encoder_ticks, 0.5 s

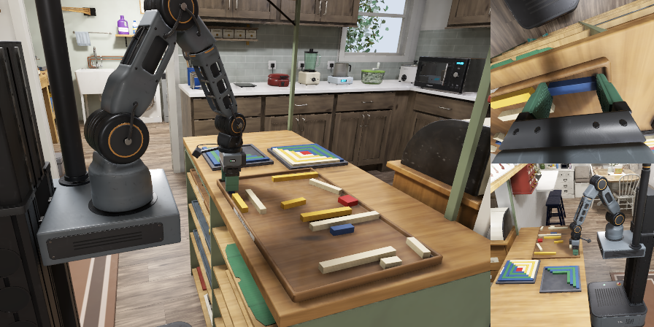R joints -21 22 132 0 25 29, 384 117 32, -1 0 -100, 15 99 0, 75. Torso joints 511. Base. Camera 103 -757 435, 33 88 -35, 94 -35 2
1813,2304,3550,2045,2335,2381,75,511,0,0,2048

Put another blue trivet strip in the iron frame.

1754,2269,3492,2045,2427,2429,65,511,0,0,2048
